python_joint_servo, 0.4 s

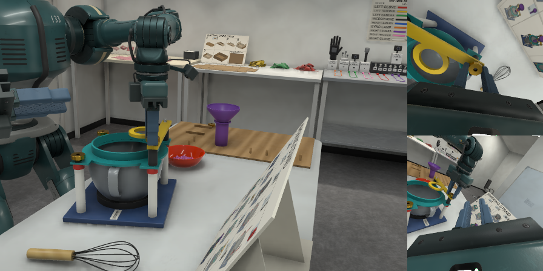R joints 69 57 -68 75 -13 61 -134, 569 -218 307, 24 97 -1, 69 -16 71, 20. L joints 98 4 -97 59 -80 88 -73, 549 -1 198, 0 0 -100, 79 -61 0, 28. Torso joints 345. Base. Camera 1096 -540 439, -58 76 -29, 79 62 4
right.servo_j([1.202, 0.999, -1.195, 1.303, -0.221, 1.060, -2.342])
right.gripper.move(0.020)
left.servo_j([1.710, 0.075, -1.697, 1.034, -1.389, 1.540, -1.275])
left.gripper.move(0.028)
torso.move(0.345)
base.move(0.000, 0.000, 0.000)

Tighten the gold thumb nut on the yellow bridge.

right.servo_j([1.202, 1.000, -1.195, 1.305, -0.221, 1.060, -2.342])
left.servo_j([1.702, 0.082, -1.682, 1.043, -1.403, 1.547, -1.565])
left.gripper.move(0.000)
